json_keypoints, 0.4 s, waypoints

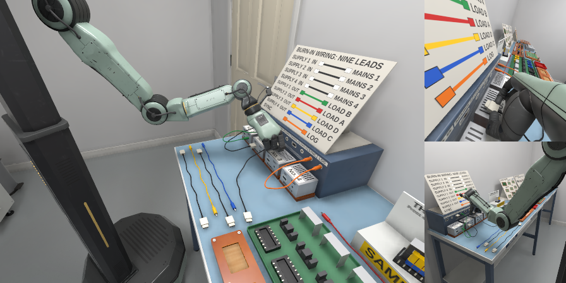R 460 -580 89, 29 -19 -94, -56 -83 0, 8, tips 23 37 129, 24 74 131, 8 54 76, -13 51 67. Base. Camera -209 -826 547, 64 55 -53, 63 -77 -4
{"arm": {"points": [425.3, -556.8, 201.5, 467.8, -568.4, 89.1, 452.3, -591.4, 89.0], "thumb": [22.6, 36.9, 128.7], "index": [23.6, 73.6, 131.2], "middle": [8.2, 54.0, 75.7], "ring": [-13.5, 50.9, 67.3]}, "base": [0.0, 0.0, 0.000]}

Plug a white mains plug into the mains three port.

{"arm": {"points": [426.1, -554.9, 182.4, 466.4, -570.3, 70.0, 455.2, -586.9, 70.1], "thumb": [25.9, 59.3, 117.2], "index": [27.9, 51.6, 118.0], "middle": [8.2, 53.6, 76.5], "ring": [-13.5, 50.9, 67.2]}, "base": [0.1, 0.0, 0.000]}
